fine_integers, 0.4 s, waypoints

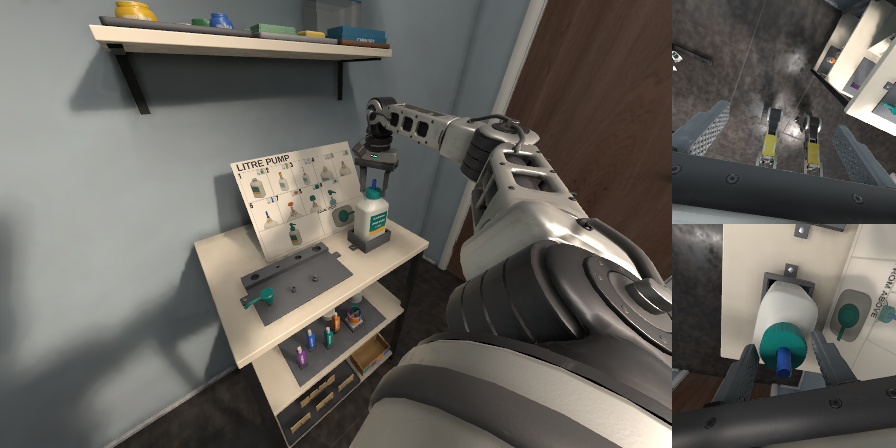R 411 -597 188, 0 0 -100, 98 21 0, 56. L 477 139 333, 0 0 -100, 0 -100 0, 110. Base. Head -49 34. Camera 98 -67 471, 55 -63 -55, -76 -66 0
41084,-59659,18794,-19710,-24452,0,5625,47669,13928,33276,-31410,-5,-32,11000,0,0,0,-8564,5882

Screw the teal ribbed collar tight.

41069,-59672,18791,-19756,-24417,9,4125,47663,13923,33287,-31410,-3,-34,11000,-11,0,-3,-8554,5881
